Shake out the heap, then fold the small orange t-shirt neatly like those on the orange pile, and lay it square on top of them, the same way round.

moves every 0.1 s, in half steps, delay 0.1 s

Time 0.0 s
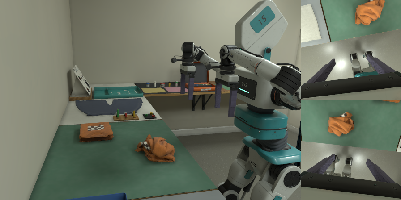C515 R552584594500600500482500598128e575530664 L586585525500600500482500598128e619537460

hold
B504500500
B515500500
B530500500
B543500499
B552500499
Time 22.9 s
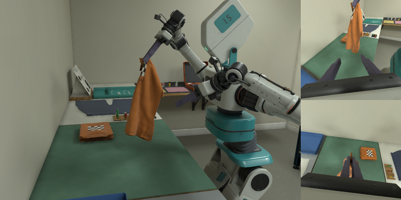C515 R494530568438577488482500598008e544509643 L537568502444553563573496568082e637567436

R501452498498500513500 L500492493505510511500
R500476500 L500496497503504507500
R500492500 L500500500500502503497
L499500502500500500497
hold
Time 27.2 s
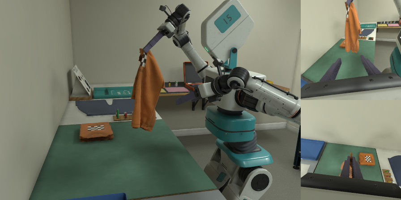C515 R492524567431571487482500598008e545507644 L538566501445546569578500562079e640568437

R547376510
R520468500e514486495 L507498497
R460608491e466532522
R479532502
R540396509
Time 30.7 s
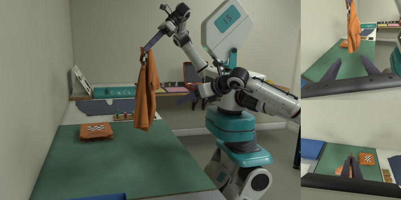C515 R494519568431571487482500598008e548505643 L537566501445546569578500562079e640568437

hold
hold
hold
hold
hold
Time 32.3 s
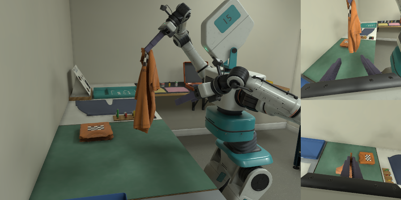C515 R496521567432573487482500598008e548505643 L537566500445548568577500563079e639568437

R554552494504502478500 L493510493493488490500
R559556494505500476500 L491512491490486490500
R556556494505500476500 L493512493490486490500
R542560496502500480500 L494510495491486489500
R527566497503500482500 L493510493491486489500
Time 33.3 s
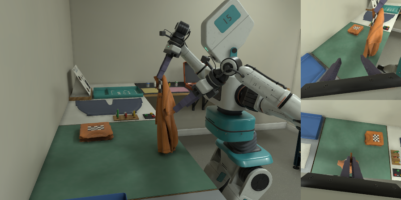C515 R512556565459591493482500598008e540512643 L533573496443570543558497581079e628564434

R463560490e477526498 L495510494490488490500
R458560489 L494510491490488490500
R458560489 L494510491491486489500
R458560489 L494512491491486489500
R461560489500500500500 L493512493493486490500
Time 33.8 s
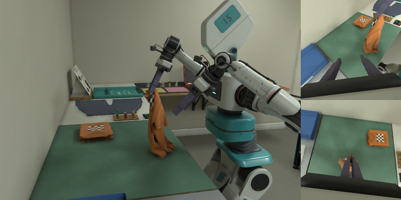C515 R501573563460591493483500598008e533520642 L531575494446579529547499588079e619561433

R461560489 L488516499494486488500
R458560489 L480522503497486488500
R458562489 L475526507498486486500e456480505
R458560489 L474526508498486486497e453480508
R461560489 L475524507498484489497
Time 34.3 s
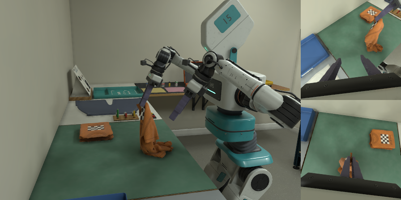C515 R489590559460591493483500598008e527529639 L526581494453586519534498594079e607557434

R461560489 L477526508498484489500
R458560489 L474524508499486487500
R454558491 L474524508498486486500
R454556491e489528485 L475526507497486488500
R454556491e490528483 L477526508498486489500
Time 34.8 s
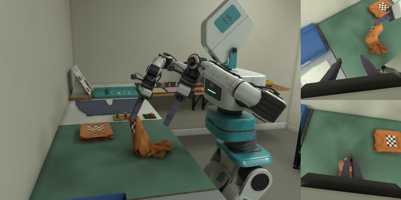C515 R477607557460591493483500598008e522539635 L519588497462592511520497598076e594554437

R453556490 L477524508499484487500
R453556490499500502500 L474524508499484487497
R453556493 L474524508498486489500
R453556493500498503500 L477524508497486488500
R453556490 L476524510497486488500
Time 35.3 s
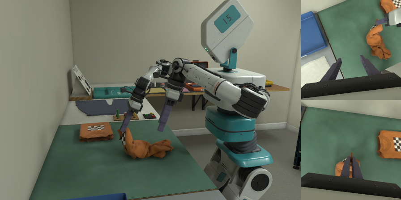C515 R464623554460591493483500598008e519548629 L513595499473596505505497600076e581552443

R453554490498500503500 L476526510498486489500
R450552491 L476524510499486487500
R447550491499500504500 L476524510499486487500
R445550490499500504500 L476524510498486489500
R448546490498500506500 L477522508498486489500
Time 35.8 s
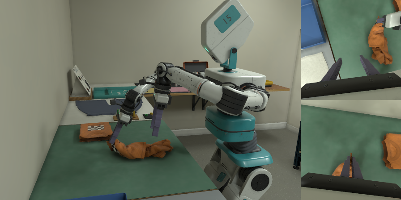C515 R450638552458590493482500598008e517560620 L506602501485599500491498600073e570552450

R457536491 L483518507499488492497
R468526494 L486514505499492494500
R485512497 L493506503500496497500
R496504499
hold
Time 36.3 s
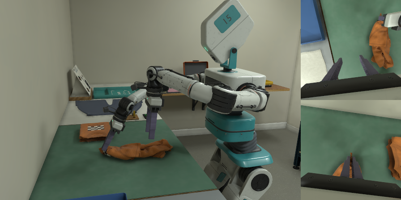C515 R441646550456589492482500598008e519569611 L502606503492600498482500598070e563553455

hold
hold
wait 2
R501498498499500502510
R501500498499500502519
R500500500
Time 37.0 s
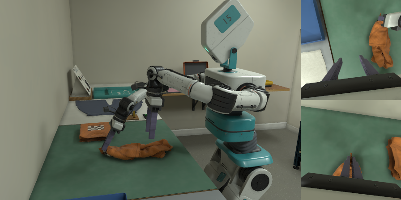C515 R442646550455589491482500598008e519569612 L502606503491600498482500598070e563553455

R500500500500500500532
hold
hold
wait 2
R500498500500500500505
R503484502501500498500
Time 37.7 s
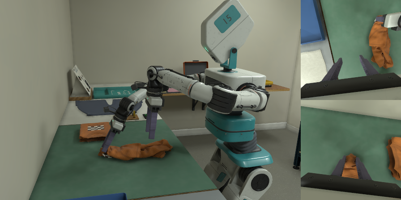C515 R442646550455589491482500598040e519569612 L502606503491600498482500598070e563553455

R508468506504500495507
R514454515501500491500
R523448526502500487505
R531452542505500484500 L500500500
R537460551504500481505
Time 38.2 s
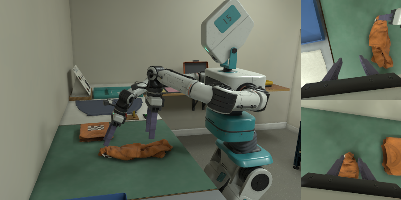C515 R445636554461592493482500598057e518563616 L502606503491600498482500598070e563553455

R538464557502500480500
R538464557504500481505
R538462557504500481500
R537464554504500481503
R531472545503500482500
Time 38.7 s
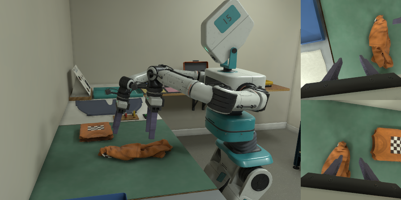C515 R455625569477597496482500598067e517555630 L502606503491600498482500598070e563553455

R521480532502500487500
R511488515
R504496505
hold
hold
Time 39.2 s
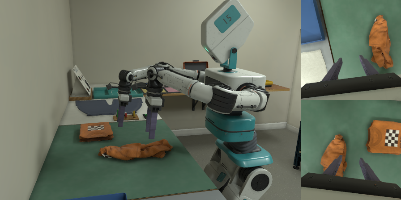C515 R460620576486599498482500598070e518552635 L502606503491600498482500598070e563553455

R501502508 L491504513
R501500518498500499497 L481510526499500502497
R501498533 L469518539e469498532
R503498540497500498500 L462522549500500503500e463500540
R502498541497500498500 L458522554499500504500e463504545
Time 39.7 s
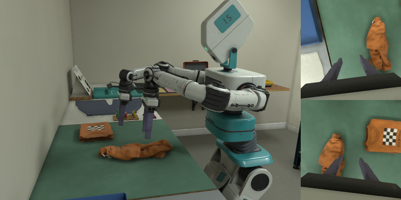C515 R460620581487599497482501598067e518552639 L497608509491600498482501598070e559553460

R502496541497500498500 L458522554501500506494e464506546
R504496542497500498500 L458522554501500506500
R504496542497500498496 L458522554
R504496542497500498500 L458522554499500504500
R504498542498500496500 L458522554498500506496
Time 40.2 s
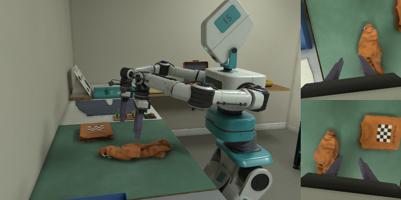C515 R461619593489599493482505598063e521552651 L485615525488599497482500598062e549555473

R502498541498500496500 L460520555
R503498540497500498497 L458522554501500506500
R505496541497500498500 L458522554
R507496542497498498500e515496533 L458522554499500504496
R511498540494500498500 L458522554499500504500
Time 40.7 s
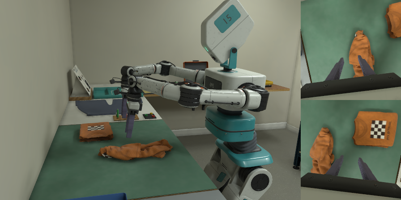C515 R462618605491599490482508598060e524553660 L474621540484599497482500598054e541558490

R517500537492500497500 L458522554499500504497
R521500535492498497500 L458520554501500506500
R520500534492498497500 L460520552501500506500
R516500529494500495500 L467516542499500504500
R512502521 L475512531499500504500
